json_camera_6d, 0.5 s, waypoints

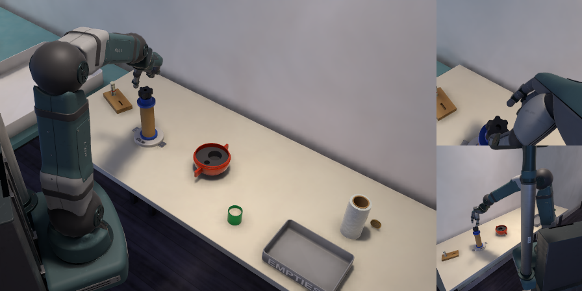R -221 -199 1422, -30 55 78, 61 -51 60, 35, tips 15 12 124, 15 82 125, 6 44 74. Base. Camera 1050, 4 -74 -67
{"arm": {"position": [-0.221, -0.199, 1.422], "rotation": [-0.730, -0.659, 0.182, 0.612, -0.512, 0.603], "gripper": 0.035, "thumb": [0.015, 0.012, 0.124], "index": [0.015, 0.082, 0.125], "middle": [0.006, 0.044, 0.074]}, "base": [0.000, 0.000, 0.000]}

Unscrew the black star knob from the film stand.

{"arm": {"position": [-0.222, -0.173, 1.449], "rotation": [-0.753, -0.631, 0.188, 0.592, -0.524, 0.612], "gripper": 0.023, "thumb": [0.015, 0.024, 0.123], "index": [0.015, 0.070, 0.124], "middle": [0.006, 0.044, 0.073]}, "base": [0.000, 0.000, 0.000]}
